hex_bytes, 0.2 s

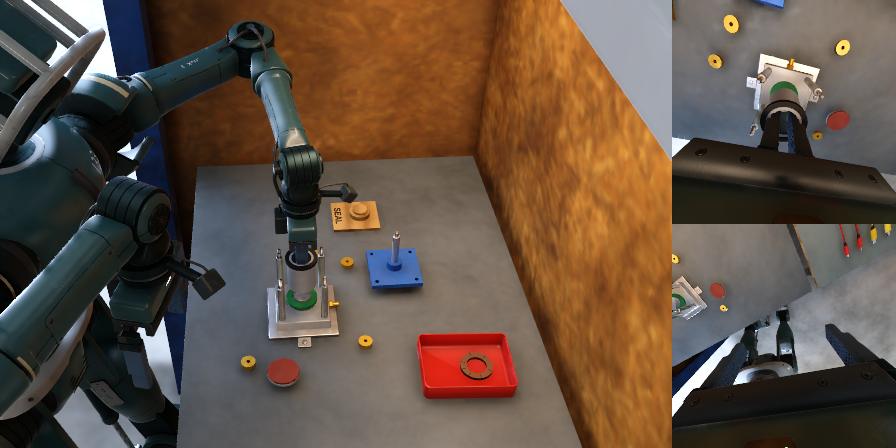R -205 739 627, 0 100 0, -17 0 -98, 110. L -46 964 1007, 0 100 0, 9 0 -100, 12. Base. Camera 1105, 1 66 75, 100 -2 0

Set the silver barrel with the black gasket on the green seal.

8008008008008008000007FC7FF8DC800800800DD1800800800
